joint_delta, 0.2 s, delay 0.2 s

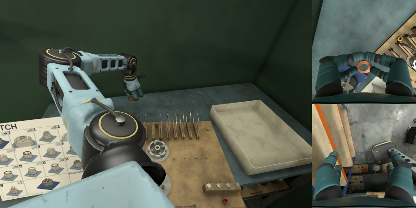R joints 84 117 -74 120 -82 98 23, 271 -500 272, -1 0 -100, -95 32 0, 112, tips 19 -66 131, 19 66 131, -19 66 131, -19 -66 131. L joints 69 115 -94 81 -77 65 -108, 214 697 140, 6 4 -100, 32 -95 -1, 0, tips 18 7 108, 19 -7 108, -19 -21 109, -19 21 109. Torso joints 743. Base. Head 67 42. Camera 83 78 650, 29 69 -66, 92 -39 0

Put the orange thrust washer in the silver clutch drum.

R500500499500500499500500t500500500i500500500m500500500r500500500 L529595442504525483456500t500499499i500502499m500503499r500497499 B500500500
